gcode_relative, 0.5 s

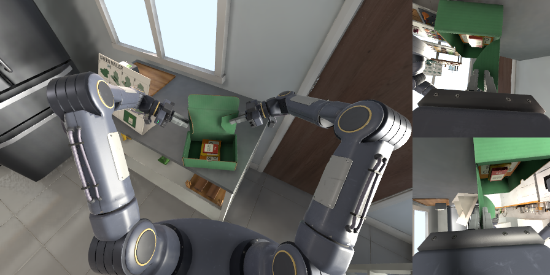R 570 -31 175, -6 86 -50, -100 -6 1, 6. L 524 168 175, 0 -86 -50, 100 0 -2, 13. Base. Head 8 52. Camera 49 11 706, 61 9 -79, 14 -99 0

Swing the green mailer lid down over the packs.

T1 G91 G1 X-31.4 Y0.4 Z-7.1 A0.1 B-19.0 C0.3 S1.0
T2 G91 G1 X-29.7 Y-3.4 Z-22.2 A-0.2 B-19.4 C0.0 S12.5
